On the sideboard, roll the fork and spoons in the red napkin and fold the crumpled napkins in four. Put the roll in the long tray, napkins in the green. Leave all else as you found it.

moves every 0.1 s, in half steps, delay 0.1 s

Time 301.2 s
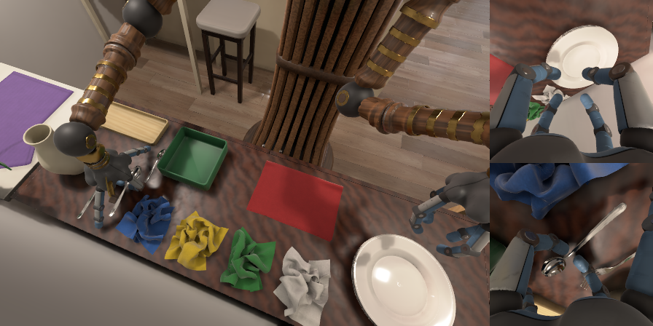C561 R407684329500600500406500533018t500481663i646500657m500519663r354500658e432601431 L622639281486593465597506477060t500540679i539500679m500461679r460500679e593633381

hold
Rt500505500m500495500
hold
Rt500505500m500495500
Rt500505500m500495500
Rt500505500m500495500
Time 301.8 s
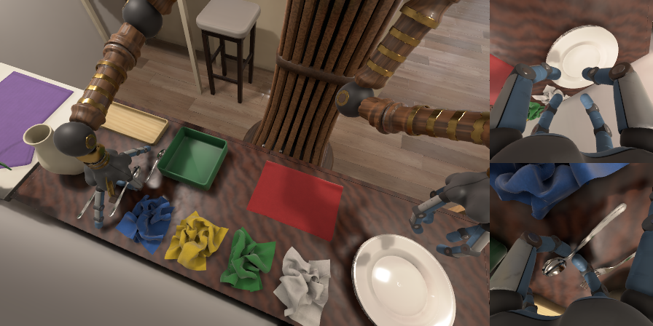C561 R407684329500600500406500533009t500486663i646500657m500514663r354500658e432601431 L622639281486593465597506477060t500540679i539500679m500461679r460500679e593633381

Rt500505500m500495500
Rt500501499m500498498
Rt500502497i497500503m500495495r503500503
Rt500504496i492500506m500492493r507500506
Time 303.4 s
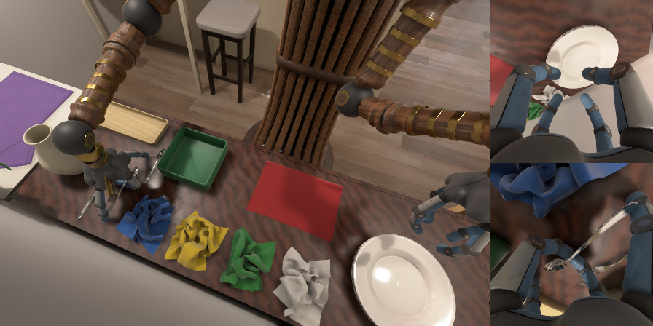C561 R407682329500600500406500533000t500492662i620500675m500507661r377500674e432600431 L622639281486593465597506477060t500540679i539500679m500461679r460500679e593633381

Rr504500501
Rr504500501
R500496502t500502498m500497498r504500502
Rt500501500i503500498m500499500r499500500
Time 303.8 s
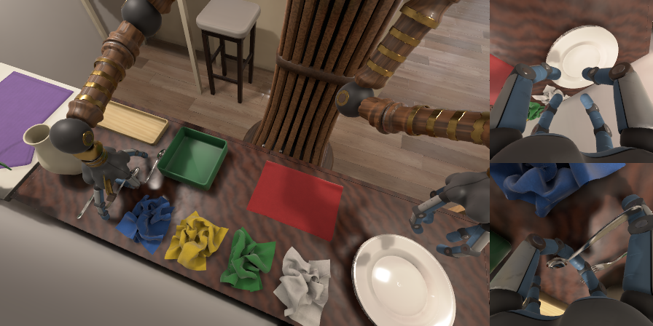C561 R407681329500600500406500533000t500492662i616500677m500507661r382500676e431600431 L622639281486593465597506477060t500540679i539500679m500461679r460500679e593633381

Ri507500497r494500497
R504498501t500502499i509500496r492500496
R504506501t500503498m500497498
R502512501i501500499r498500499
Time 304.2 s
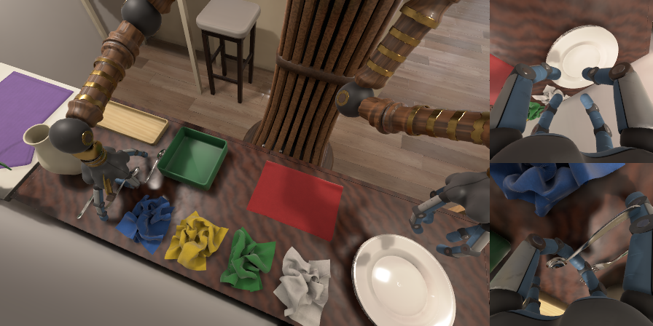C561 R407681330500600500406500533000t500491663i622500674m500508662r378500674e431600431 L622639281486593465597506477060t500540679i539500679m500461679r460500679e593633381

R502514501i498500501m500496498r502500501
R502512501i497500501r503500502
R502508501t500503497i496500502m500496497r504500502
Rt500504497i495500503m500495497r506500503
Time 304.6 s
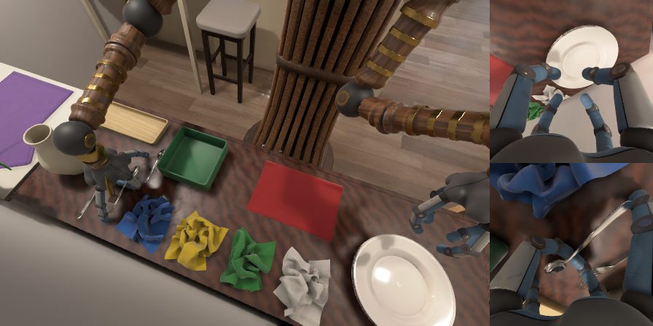C561 R407683329500600500406500533000t500491663i624500673m500507662r375500673e432601431 L622638281486593465597506477060t500540679i539500679m500461679r460500679e593633381

Rt500505497i493500503m500494496
Rt500505496i493500504m500494495r508500504
Ri494500503r506500503
Rt500500497i501500500m500499497r501500500
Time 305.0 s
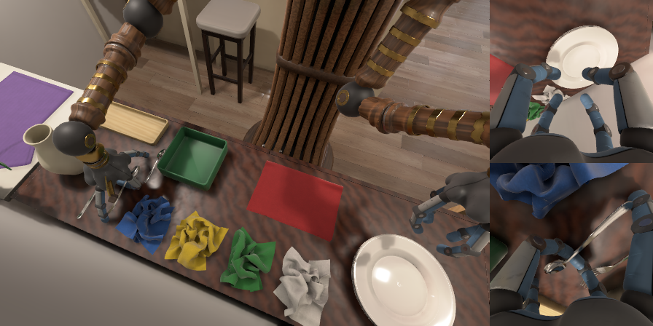C561 R407683329500600500406500533000t500492663i623500673m500507662r375500673e432601430 L622639281486593465597506477060t500540679i539500679m500461679r460500679e593633381

Rt500492499i509500495m500508500r491500494
Rt500488501i519500487m500513502r483500489
Rt500489502i518500487m500513503r486500491
Ri514500489r486500489
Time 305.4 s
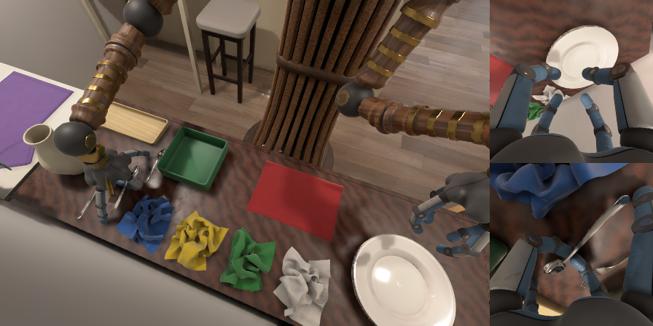C561 R407684330500600500406500533009t500485662i633500668m500513661r367500667e432601431 L622639281486593465597506477060t500540679i539500679m500461679r460500679e593633381

Rr492500493
Rr495500496
hold
Ri499500500
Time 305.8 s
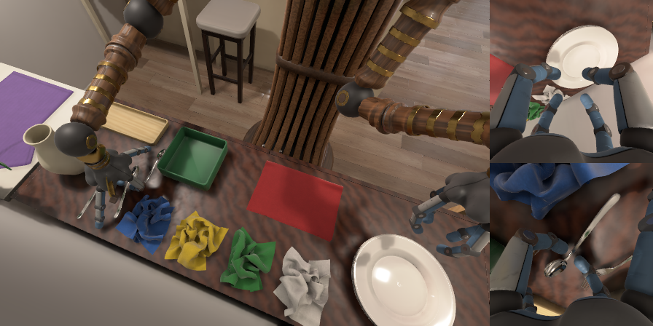C561 R407684330500600500406500533023t500479663i647500657m500521663r354500657e432601431 L622638281486593465597506477060t500540679i539500679m500461679r460500679e593633381

hold
hold
R501496498e493490489
R501496494i501500500
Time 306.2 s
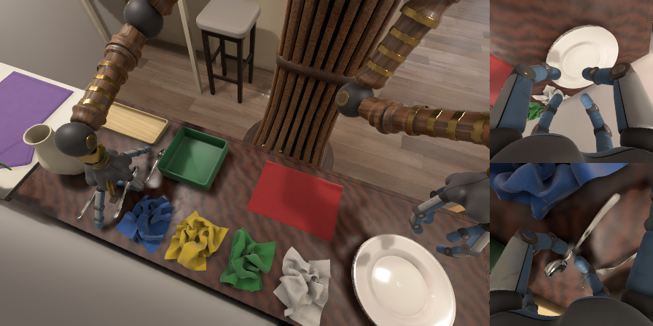C561 R407685330500600500406500533023t500479663i645500658m500521663r354500657e433601431 L622639281486593465597506477060t500540679i539500679m500461679r460500679e593633381

R497496488
R498494482
R495492479
R495494481
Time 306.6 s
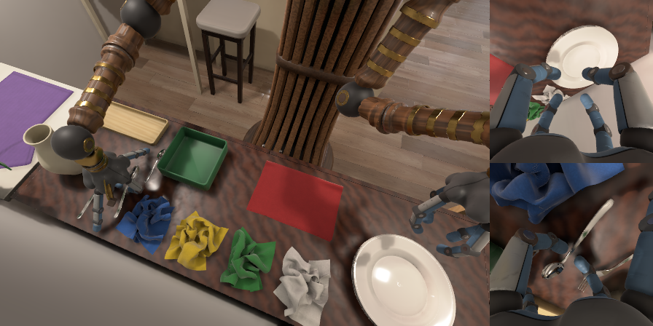C561 R407684327500600500406500533023t500479663i647500657m500521663r354500657e432599428 L622639281486593465597506477060t500540679i539500679m500461679r460500679e593633381

R497496486
R500496492
hold
hold
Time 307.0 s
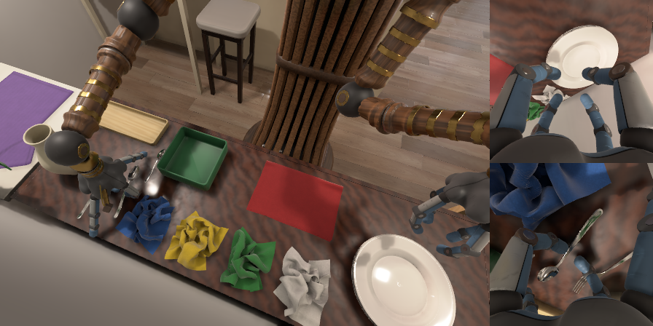C561 R405683323500600500406500533023t500479663i646500657m500521663r354500657e431598424 L622639281486593465597506477060t500540679i539500679m500461679r460500679e593633381

hold
hold
R504498499500498500500
R505500497500494500500
R505500497500490500500
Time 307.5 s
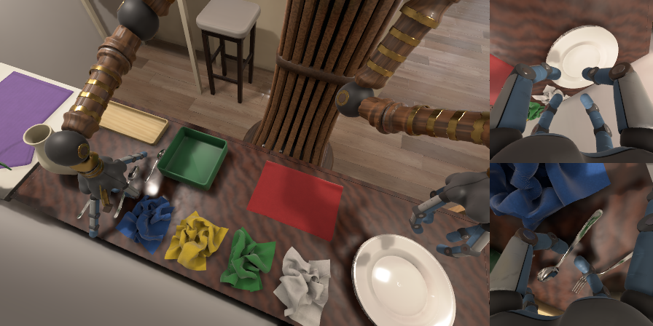C561 R405683323500600500406500533023t500479663i646500657m500521663r354500657e431598423 L622639281486593465597506477060t500540679i539500679m500461679r460500679e593633381

R505500497500488500500
R507500494500488500500
R507500494500488500500
R505500497500490500500
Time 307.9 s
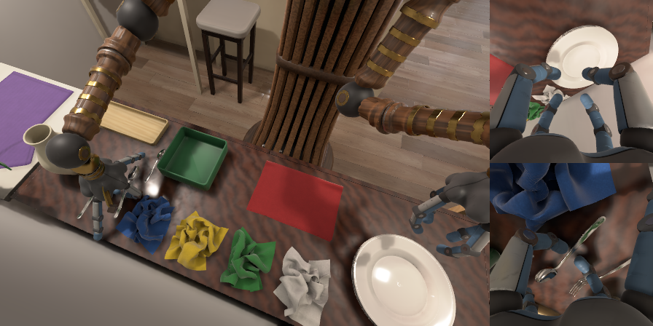C561 R406684322500600500403500524023t500479663i646500657m500521663r354500657e431597422 L622639281486593465597506477060t500540679i539500679m500461679r460500679e593633381

R504500499500492500500
R504500499
hold
hold
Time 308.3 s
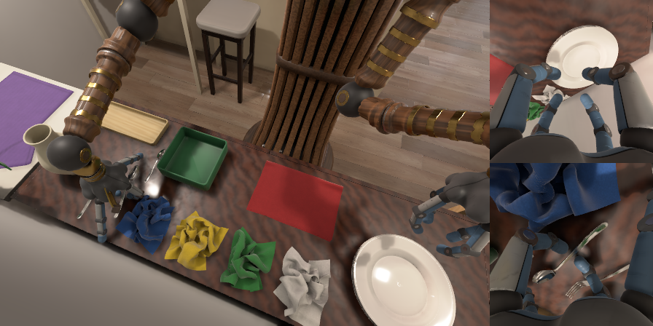C561 R407685321500600500402500518023t500479663i646500657m500521663r354500657e431597421 L622639281486593465597506477060t500540679i539500679m500461679r460500679e593633381

R502496501
hold
Rt500503500m500497500
Rt500505500m500495500
Rt500505500m500495500
Rt500505500m500495500
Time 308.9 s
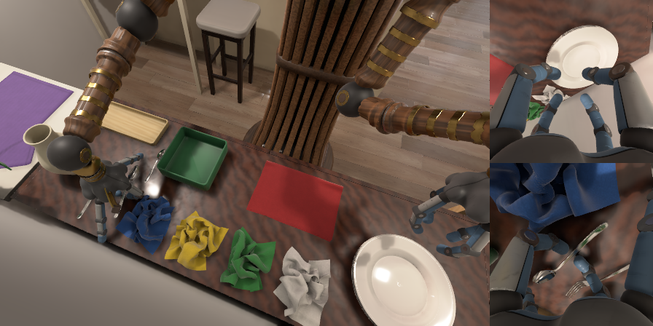C561 R407685321500600500402500519018t500481663i646500657m500519663r354500657e431597421 L622639281486593465597506477060t500540679i539500679m500461679r460500679e593633381

Rt500505500m500495500
Rt500505500m500495500
Rt500505500m500494500
Rt500501499m500498499
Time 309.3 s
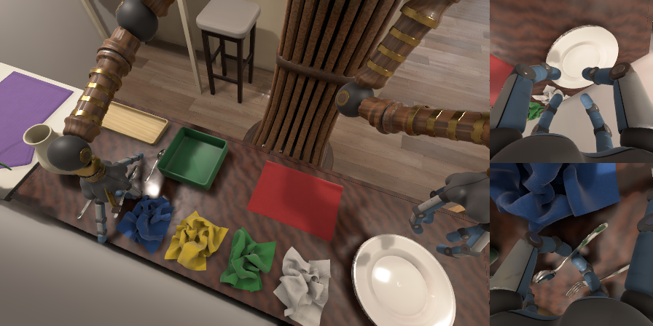C561 R407685321500600500402500519006t500488663i646500657m500513664r354500657e431597421 L622639281486593465597506477060t500540679i539500679m500461679r460500679e593633381

Rt500502497i498500502m500496496r502500502
Rt500503496i494500506m500494494r507500506
Rt500504497i491500508m500494496r509500508
Ri492500507r509500507
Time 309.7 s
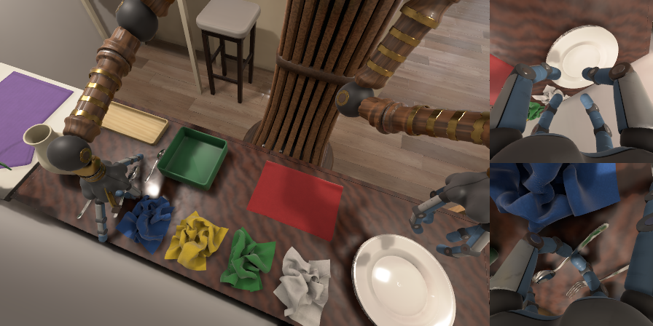C561 R407685321500600500402500519004t500488663i642500661m500512663r358500661e431597421 L622639281486593465597506477060t500540679i539500679m500461679r460500679e593633381

Ri492500506m500495497r508500506
Rr506500505
Rr507500505
Rr504500503
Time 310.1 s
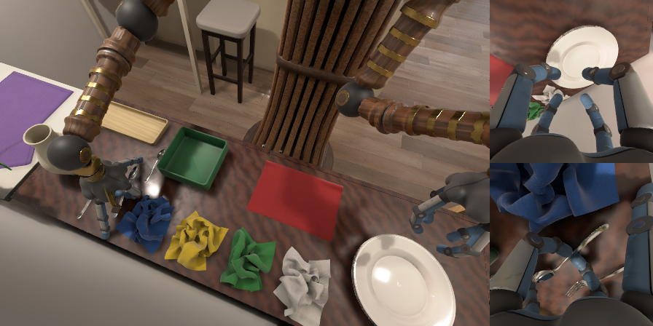C561 R407684321500600500402500519004t500489663i634500668m500512663r365500667e431597421 L622638281486593465597506477060t500540679i539500679m500461679r460500679e593633381

R502496501
R502490501
R502484501e493490497
R502480501t500502499
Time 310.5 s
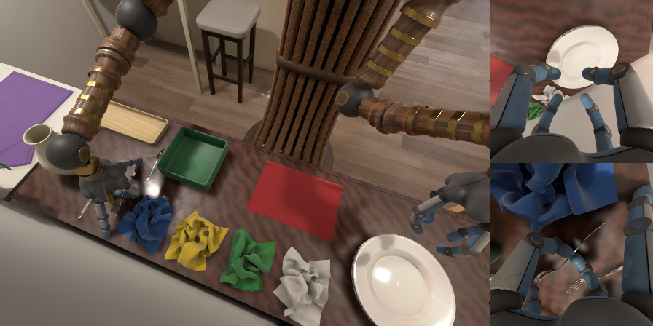C561 R407683321500600500402500519000t500490662i629500671m500510662r369500669e431597421 L622639281486593465597506477060t500540679i539500679m500461679r460500679e593633381

R502478501i503500498r499500499
R502480501
R502480501t500502499
R502480501
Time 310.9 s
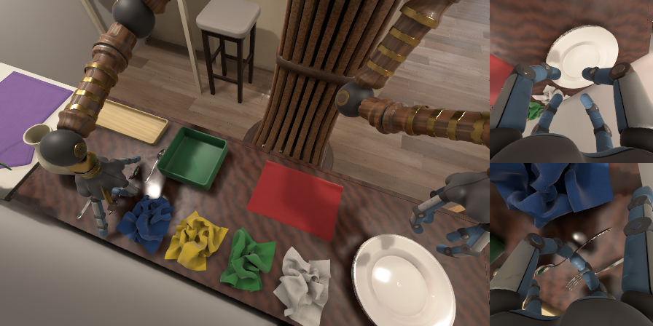C561 R407679321500600500402500518000t500490662i629500671m500509661r371500671e430595422 L622638281486593465597506477060t500540679i539500679m500461679r460500679e593633381

hold
R502494501
hold
Rm500497499
R502500501
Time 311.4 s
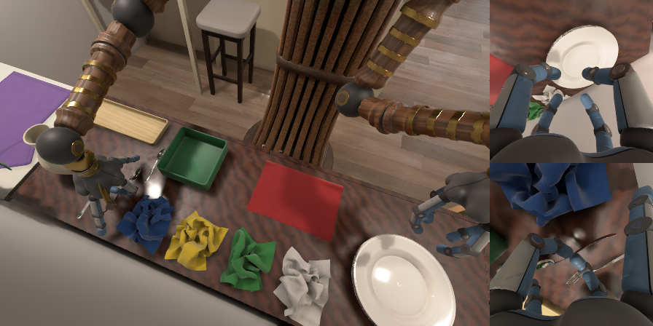C561 R407677321500600500402500519000t500491662i630500671m500510661r372500672e429595423 L622639281486593465597506477060t500540679i539500679m500461679r460500679e593633381

R502506501
R502512501t500503498
R502514501
R502514500
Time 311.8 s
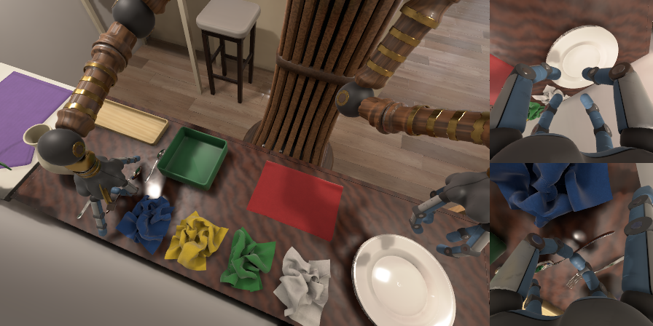C561 R407679321500600500402500519000t500491662i630500671m500509662r372500672e430595422 L622639281486593465597506477060t500540679i539500679m500461679r460500679e593633381

R502514500m500497498
R502512501t500502499
R504508501
R504506501
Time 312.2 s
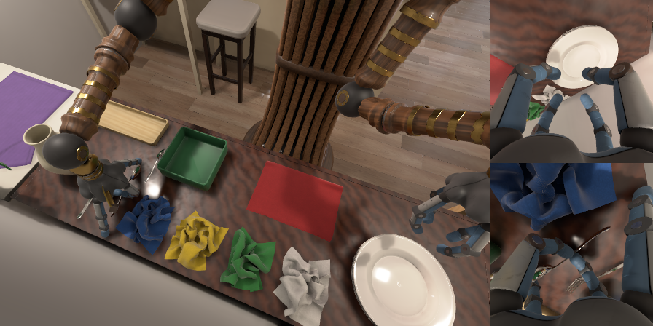C561 R407682321500600500402500519000t500491662i630500671m500509662r372500672e431597421 L622639281486593465597506477060t500540679i539500679m500461679r460500679e593633381

R502506501
R502506501e499496494
R502506501
hold
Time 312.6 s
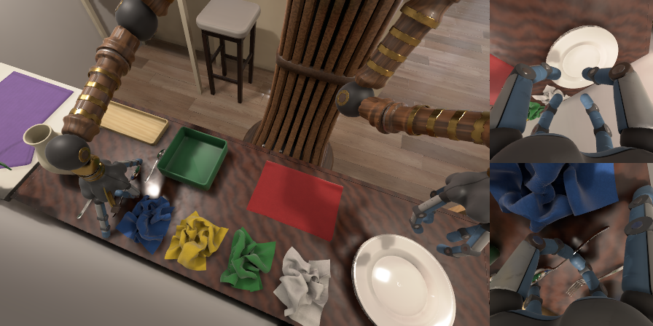C561 R407684321500600500402500519000t500491662i630500670m500509662r371500671e431596421 L622638281486593465597506477060t500540679i539500679m500461679r460500679e593633381

hold
R502502501
R503500503
R503494503
R503486503
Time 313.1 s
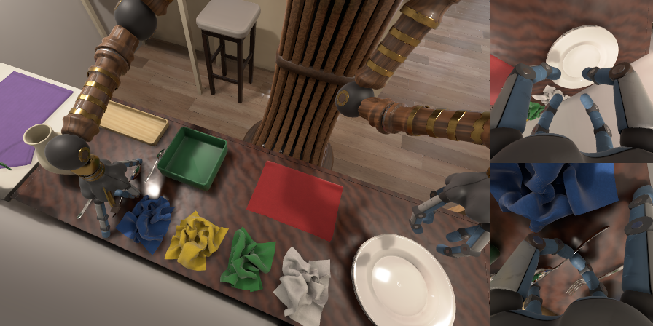C561 R407683321500600500402500519000t500491662i630500670m500509662r371500671e431596421 L622639281486593465597506477060t500540679i539500679m500461679r460500679e593633381

R503478503
R503472503
R503472505
R504474507
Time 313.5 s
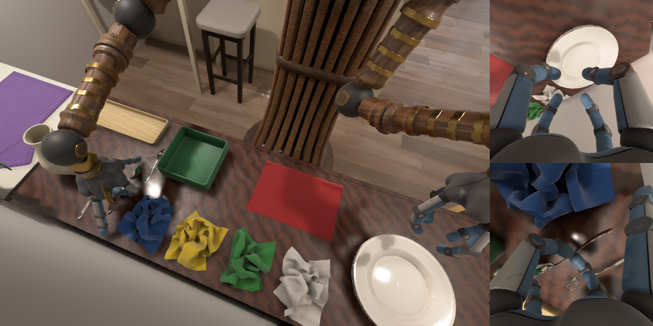C561 R407679321500600500402500518000t500491662i630500670m500509662r372500672e430596423 L622638281486593465597506477060t500540679i539500679m500461679r460500679e593633381

R502474508
R502474510m499496498
R504474509t500502499m500496498e491490506
R504476509m500497498e491490506
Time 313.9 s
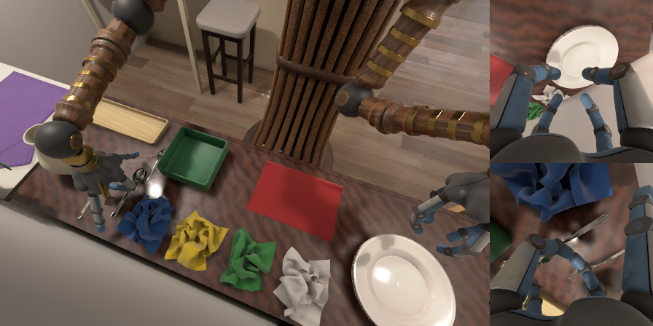C561 R407674323500600500402500519000t500492662i630500670m500508661r372500672e429595425 L622639281486593465597506477060t500540679i539500679m500461679r460500679e593633381

R505476511t500502499e493492506
R505474511
R504474509
R504476509
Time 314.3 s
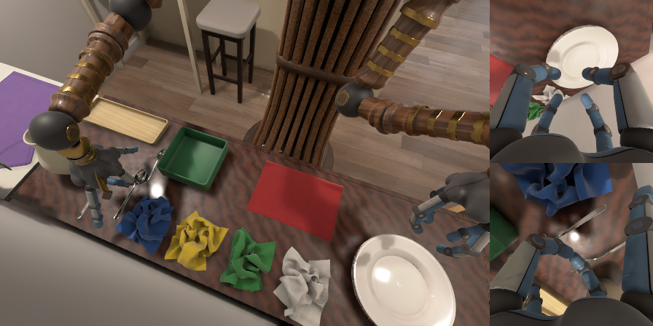C561 R408669325500600500402500518000t500492662i630500670m500508662r372500672e427594428 L622638281486593465597506477060t500540679i539500679m500461679r460500679e593633381

R504480509
R503486505t500501499i504500497m500498499r495500496
Ri505500496r493500495
Ri506500495r492500494
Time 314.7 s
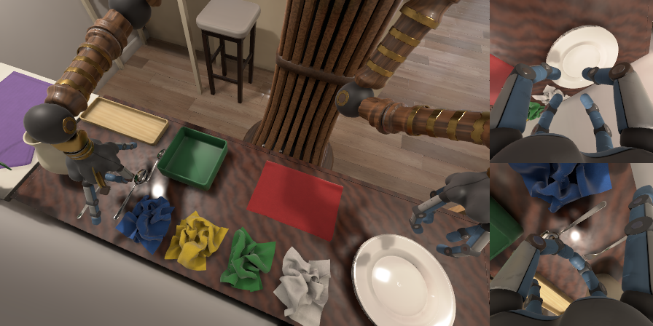C561 R408665326500600500402500519000t500492662i630500670m500508662r372500672e426593430 L622638281486593465597506477060t500540679i539500679m500461679r460500679e593633381

R502498501t500501500m500499499r492500494
Rt500491507i503500498m500509507r497500498
Rt500472516i500500499m500531519r504500502
Rt500430520i486500506m500574521r513500506
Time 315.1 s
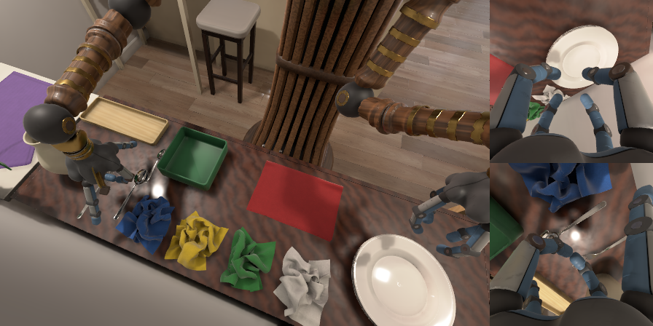C561 R408665326500600500402500519007t500486667i631500670m500513666r369500670e426593429 L622639281486593465597506477060t500540679i539500679m500461679r460500679e593633381

Rt500417511i486500507m500584511r519500508
Rt500443502i489500504m500567498r516500506
Rt500466494i491500503m500537493r509500503
Rt500484496
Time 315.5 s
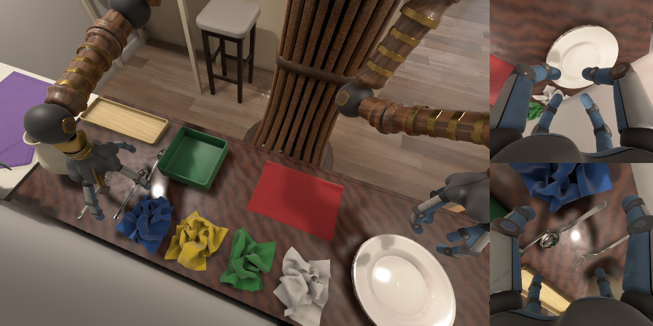C561 R408665326500600500402500519177t500403683i615500677m500600682r388500678e426593429 L622639281486593465597506477060t500540679i539500679m500461679r460500679e593633381

hold
Rt500496499
Rt500501500i499500500
Rt500501500i499500500
Rt500502500i498500500m500498500r503500501
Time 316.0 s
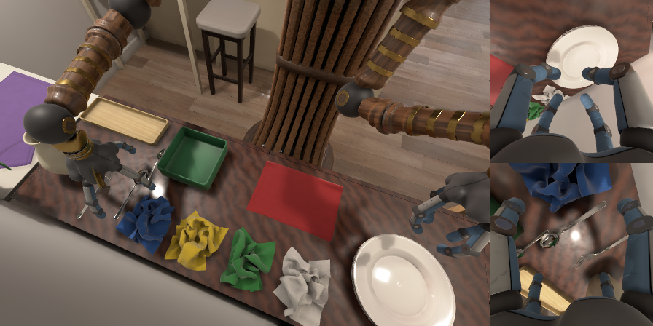C561 R408665326500600500402500519195t500390679i610500679m500609679r390500679e426593429 L622639281486593465597506477060t500540679i539500679m500461679r460500679e593633381

R504496501500496500500t500502501i496500501m500496501r505500502
Rt500501500i499500500m500499500r502500500
R504498499500496500500t500502500
R504498499500494500500t500503500i496500501m500496501r504500501
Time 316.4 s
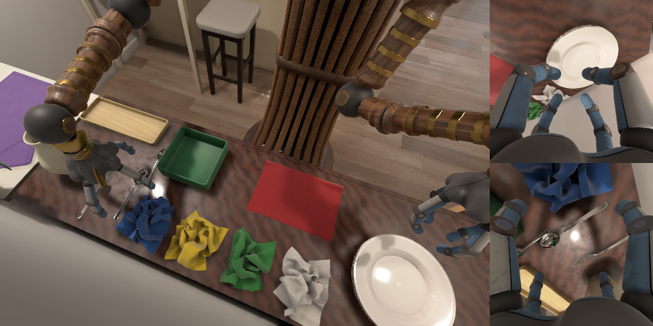C561 R408665326500600500401500516195t500392680i607500680m500607680r394500680e426593429 L622639281486593465597506477060t500540679i539500679m500461679r460500679e593633381

R504498499500494500500t500500499i500500499m500500499r501500499
R504496501500494500500t500503499i497500499m500497499r504500499
R504496501500494500500t500504499i497500499m500498499r503500499
R504498501500494500500t500506500i494500500m500496500r505500500
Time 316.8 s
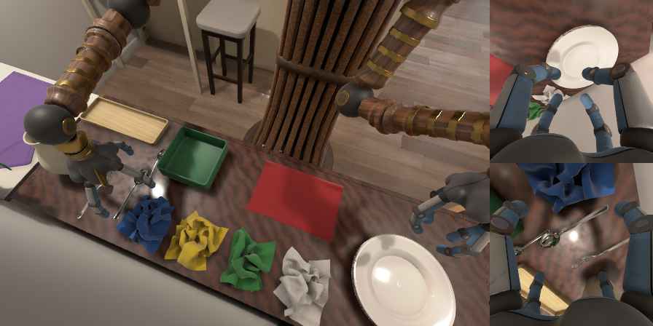C561 R409665326500600500401500512189t500396679i604500679m500604679r397500679e426593429 L622639281486593465597506477060t500540679i539500679m500461679r460500679e593633381

R504498499502496500500m500495500r505500500
R504496499502496500500t500505500i495500500m500495500r505500500
R504496499500494500500t500502500i496500500m500496500r505500500
R502498501500494500500t500504500i496500500m500496500r505500500
